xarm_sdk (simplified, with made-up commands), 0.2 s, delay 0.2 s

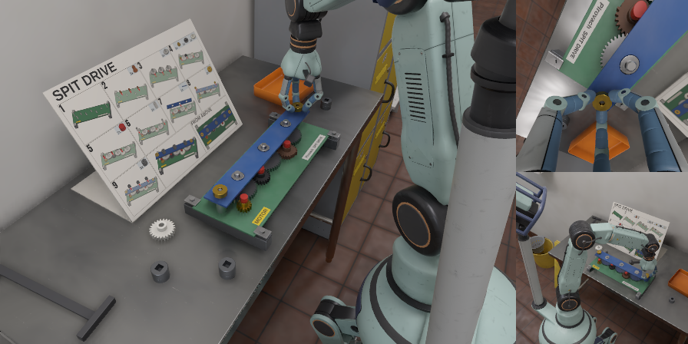R 344 -251 958, -1 1 -100, 99 11 -1, 23, tips 0 -19 147, 17 10 147, -17 9 146. Base. Camera 9 547 1499, 36 -65 -67, -87 -50 1
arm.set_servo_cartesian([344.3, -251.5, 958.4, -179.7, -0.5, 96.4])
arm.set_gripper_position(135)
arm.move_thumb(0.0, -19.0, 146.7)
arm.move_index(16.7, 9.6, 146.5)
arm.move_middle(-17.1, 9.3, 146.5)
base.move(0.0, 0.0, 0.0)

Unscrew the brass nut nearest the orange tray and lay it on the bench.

arm.set_servo_cartesian([344.3, -251.6, 958.6, -179.7, -0.4, 151.2])
arm.set_gripper_position(46)
arm.move_thumb(0.0, -2.0, 138.7)
arm.move_index(-2.6, -2.7, 134.6)
arm.move_middle(4.5, -1.4, 133.8)
base.move(-0.1, 0.0, 0.0)
